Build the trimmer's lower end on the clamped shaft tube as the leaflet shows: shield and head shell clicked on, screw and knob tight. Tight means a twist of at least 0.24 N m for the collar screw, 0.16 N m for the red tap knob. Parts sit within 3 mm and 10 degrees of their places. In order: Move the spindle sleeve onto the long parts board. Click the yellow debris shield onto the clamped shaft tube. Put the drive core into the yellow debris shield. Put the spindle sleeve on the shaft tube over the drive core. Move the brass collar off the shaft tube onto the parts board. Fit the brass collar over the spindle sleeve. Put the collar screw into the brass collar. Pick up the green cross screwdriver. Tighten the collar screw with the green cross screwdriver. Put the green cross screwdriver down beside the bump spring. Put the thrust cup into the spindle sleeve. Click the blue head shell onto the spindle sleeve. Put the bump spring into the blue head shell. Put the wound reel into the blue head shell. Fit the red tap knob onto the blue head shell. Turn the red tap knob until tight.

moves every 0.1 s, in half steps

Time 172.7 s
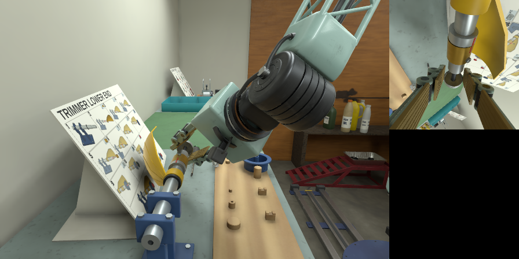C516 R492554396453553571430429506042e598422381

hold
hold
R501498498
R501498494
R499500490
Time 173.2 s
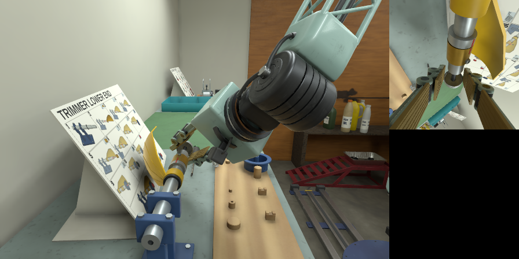C516 R492554395453553571430429506042e598422380

R500500488
R500500488
R500500488
R499500490
R499500490
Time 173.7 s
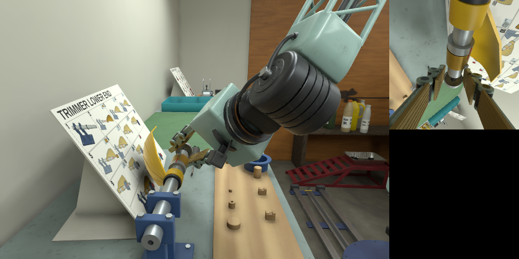C516 R491554392453553571430429506042e598424379

R500500488
R500500488
R500500488
R500500488
R500500488
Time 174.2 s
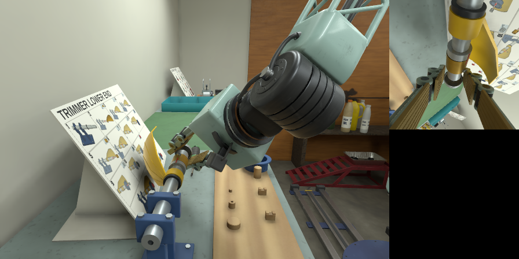C516 R491554389453553571430429506042e599425377

R500500488
R498500487
R498500487
R500500491
hold
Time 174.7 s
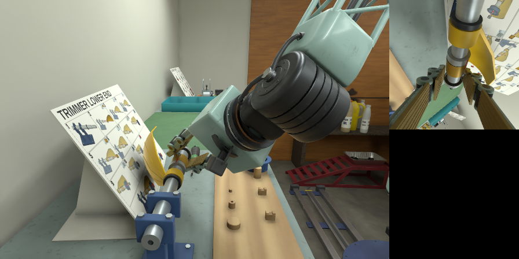C516 R491554386453552571430429506042e599427375

hold
hold
hold
hold
R500498500
hold
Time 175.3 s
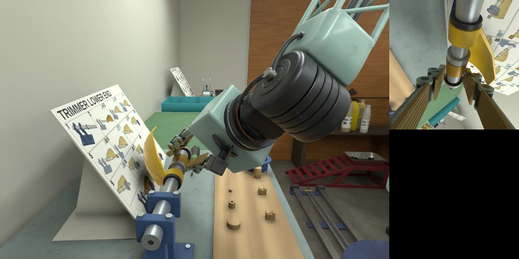C516 R491554386453553571430429506042e599427375

hold
hold
R500500500500500500513
hold
hold
hold
